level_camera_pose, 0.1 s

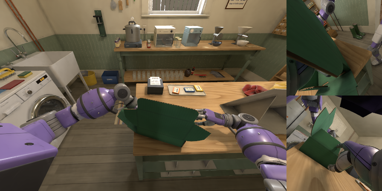R 266 454 291, -70 68 22, -66 -73 17, 38, tips 21 32 125, 24 127 113, 6 43 75, -12 68 122. L 0 464 276, 0 100 1, -95 0 31, 0, tips 12 -38 124, 17 -49 124, 6 -45 63, -10 -43 56. Base. Head 20 42. Camera 1379, 0 67 74, 100 0 0
R567613323430568522434427517038t500500500i500500500m500500500r500500500 L500616319500600501405500531000t500500500i500500500m500500500r500500500 B500500500 E500500

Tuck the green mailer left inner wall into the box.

R567614323430568522434427517039 L500618319500600500405500531001t506479492i504518492
